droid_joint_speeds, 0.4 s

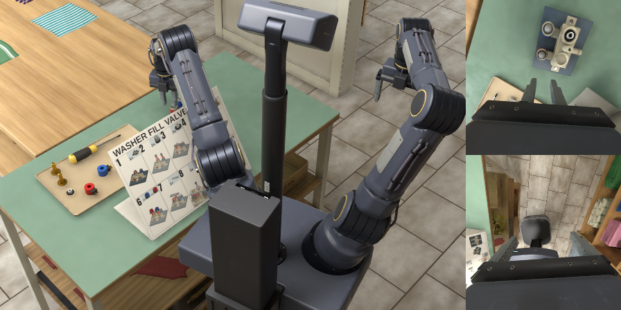R joints -14 14 11 86 -21 90 27, 418 -152 364, 0 0 -100, 0 -100 0, 110. L joints 41 33 -13 75 -7 57 -33, 376 610 107, 0 0 -100, 26 -96 0, 28. Torso joints 585. Base. Camera -909 -441 1383, 62 39 -68, 51 -86 -2

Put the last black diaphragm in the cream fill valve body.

[0.00, 0.00, 0.00, 0.00, 0.00, 0.00, 0.00, 0.00, 0.40, -0.26, -0.06, 0.39, 0.14, -0.20, -0.29, 0.75, 0.000, 0.000, 0.000, 0.000]
